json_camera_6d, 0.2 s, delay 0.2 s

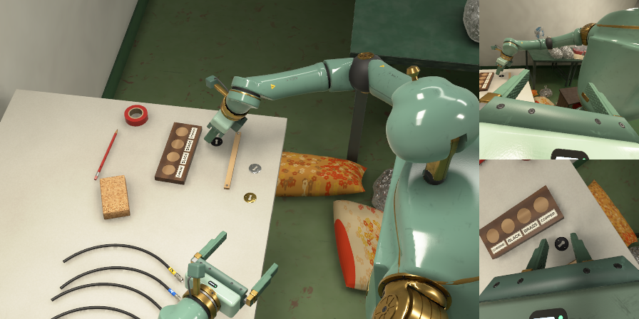R -65 -72 2059, -38 41 82, 50 -66 56, 44. L 13 181 1520, 59 -57 57, 80 47 -36, 110. Camera 1564, -1 -65 -76
{"right": {"position": [-0.065, -0.072, 2.059], "rotation": [-0.778, -0.627, -0.048, 0.497, -0.660, 0.563], "gripper": 0.044}, "left": {"position": [0.013, 0.181, 1.520], "rotation": [0.060, -0.670, -0.740, 0.804, 0.471, -0.362], "gripper": 0.110}}

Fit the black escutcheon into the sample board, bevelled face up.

{"right": {"position": [-0.064, -0.066, 2.066], "rotation": [-0.777, -0.627, -0.049, 0.498, -0.661, 0.562], "gripper": 0.044}, "left": {"position": [0.013, 0.181, 1.520], "rotation": [0.060, -0.670, -0.740, 0.804, 0.472, -0.361], "gripper": 0.110}}
